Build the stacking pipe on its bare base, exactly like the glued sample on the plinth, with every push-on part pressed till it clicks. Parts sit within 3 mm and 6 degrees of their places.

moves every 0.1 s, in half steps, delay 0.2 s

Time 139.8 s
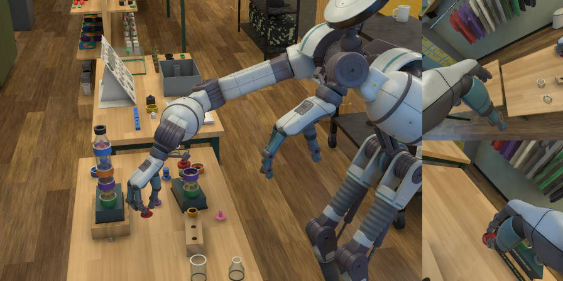C527 R441749614499600499419499442013t522538653i534570655m509572654e491703740 L543661524500600500590500544119t522514652i530370654m506370654e666663526

R565456582502506498500e506486582
R560458588503506496500e508484583
R553458590501506496500e510482585
R549462594502506498500e513480588
R544460595502504498500
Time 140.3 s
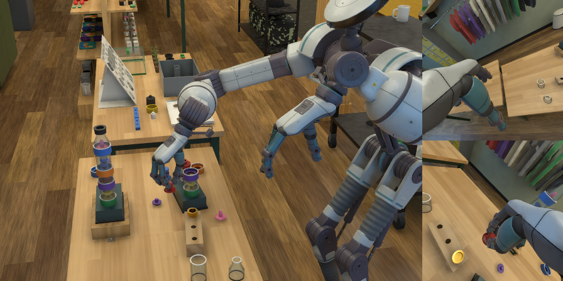C527 R459737635499600499416499446013t522538653i534570655m509572654e492701761 L544660525500600500590500544119t522514652i530370654m506370654e666663526

R540460594500504498500
R537470590501506496500
R533478577503506496500
R524492561
R518508546502502498500
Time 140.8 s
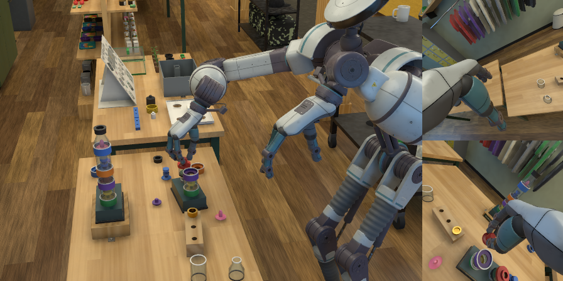C527 R470727660499600499413499451013t522538653i534570655m509572654e498696784 L544660525500600500590500544119t522514652i530370654m506370654e666663526

R511514528e511492530
R504514513
R500510502
R500504500
hold
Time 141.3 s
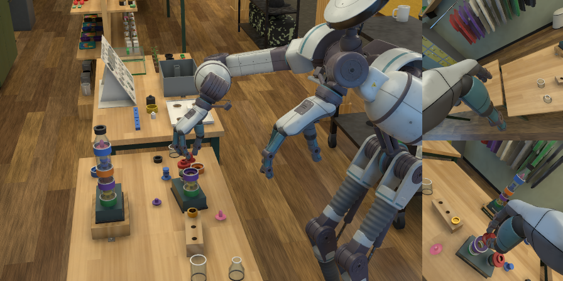C527 R474729668500600500412500452013t522538653i534570655m509572654e502693795 L544660525500600500590500544119t522514652i530370654m506370654e666663526

hold
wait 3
R500510500
R500520500500500502500
R502530500
R502536502
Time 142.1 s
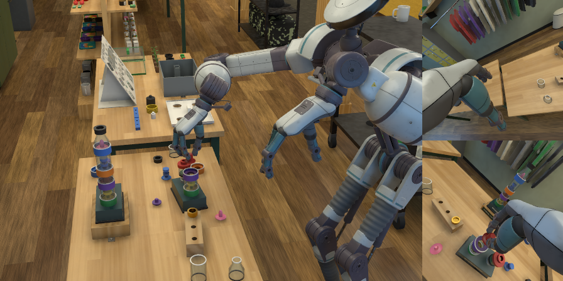C527 R474730668500600500412500452013t522538653i534570655m509572654e502694795 L543660525500600500590500544119t522514652i530370654m506370654e666663526

R502536502
R500532500
R500526500
R500520500
R500514500
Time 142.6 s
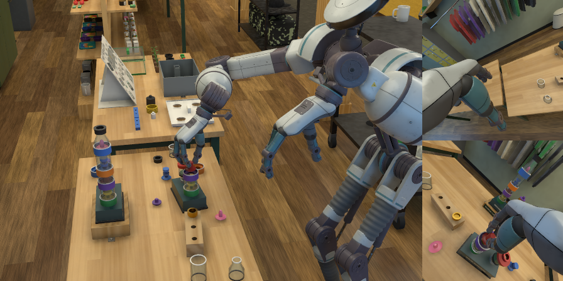C527 R474738669499600500412500452013t522538653i534570655m509572654e504698796 L543660525500600500590500544119t522514652i530370654m506370654e666663526

R500512500
R500510500
R500510500
Ri499496499
hold
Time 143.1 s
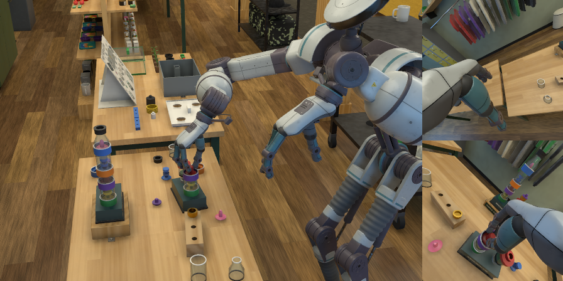C527 R474743668499600500412500452013t522538653i534570655m509572654e504699796 L543660525500600500590500544119t522514652i530370654m506370654e666663526

hold
Rt501505499i499497499
R500500500t500502500i500499500m500499500
Rt500499500i500501500m500501500
hold
Rt500499500i500501500m500501500
R500500500t500499500i500502500m500501500
R500492500t500497500i500504500m500504500
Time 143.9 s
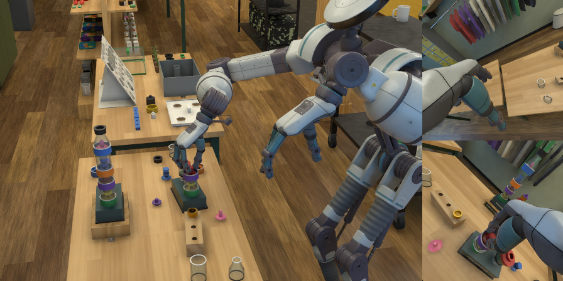C527 R474743668499600500412499452016t521536653i534571655m509573654e504700796 L544661525500600500590500544119t522514652i530370654m506370654e666663526

R500482500t500493500i500508500m500510500e496486501
R500466498t500491500i500514500m500512500
R501454494t500490500i500515500m500512500
R501454480500498500500t500489500i500514499m500511500
R500464464500494500500t500490500i500511499m500510500
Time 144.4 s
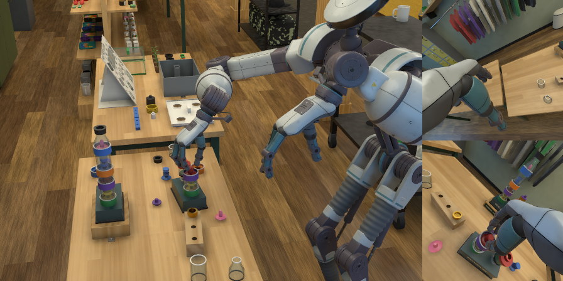C527 R474741668499600500412499452027t521531653i534577655m509580654e504697796 L543660525500600500590500544119t522514652i530370654m506370654e666663526

R500486443500490500500t500494500
R503506425500488500500t500498500e475514435
R506528410500486500500t500501500e477522423
R505542403500486500500t500502500e480528417
R504554405500486500500
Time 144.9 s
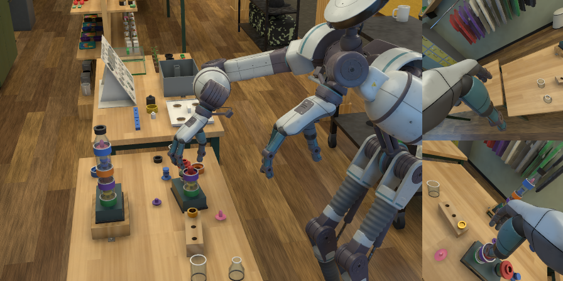C527 R475733657499600500416500446057t521518653i534595654m509595654e498698785 L544660525500600500590500544119t522514652i530370654m506370654e666663526

R505562414500486500500
R504564430498488500500
R503566448498490500500
R502560468e506526477
R501548482498498502500e506518489
